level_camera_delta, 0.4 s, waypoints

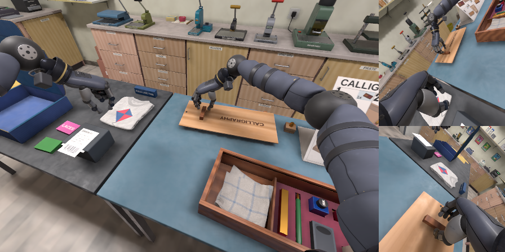R 64 453 572, 0 100 0, -97 0 25, 32, tips 15 24 124, 21 69 125, 4 73 125, -12 70 121, -27 73 109. L -282 341 424, 0 100 0, -82 0 -57, 9, tips 15 -30 124, 15 -63 125, 6 -44 74, -10 -41 66, -22 -39 59. Base. Head -11 45. Camera 525, 0 71 71, 100 0 0

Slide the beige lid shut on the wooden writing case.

R499509499500500500490t500501500i500500500m500496500r500500500l500499500 L500500500500500500501t500501500i500500500m500500500r500500500l500500500 B500500500 E501500
